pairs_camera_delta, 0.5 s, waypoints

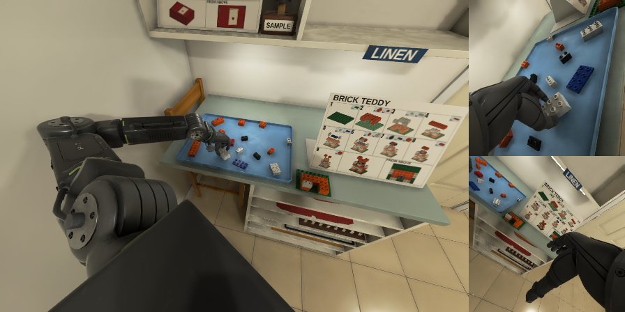R 380 178 168, 0 66 75, 34 -71 62, 81, tips 13 -10 103, 18 89 104, 3 90 105, -11 90 102, -24 88 86. L -49 -19 684, 0 66 75, -78 48 -42, 16, tips 13 -19 104, 13 -57 105, 5 -36 61, -9 -34 54, -18 -33 49. Base. Head 43 49. Camera 540, 0 -66 -75

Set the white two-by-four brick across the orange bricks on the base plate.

R: position x=+0 y=+0 z=+0 rotation rx=+0.1 ry=+0.0 rz=+0.0 thumb thumb_x=+0 thumb_y=+0 thumb_z=+0 | L: position x=+100 y=-2 z=-58 rotation rx=-0.1 ry=-6.9 rz=-7.5 grip=-16 thumb thumb_x=+3 thumb_y=-32 thumb_z=-12 index index_x=+5 index_y=+30 index_z=-13 middle middle_x=+0 middle_y=+0 middle_z=-6 ring ring_x=+0 ring_y=+0 ring_z=-4 little little_x=+1 little_y=+0 little_z=-4 | base forward=+0 left=+0 turn_left=+0.0 | head pan=-0.1 tilt=+0.0
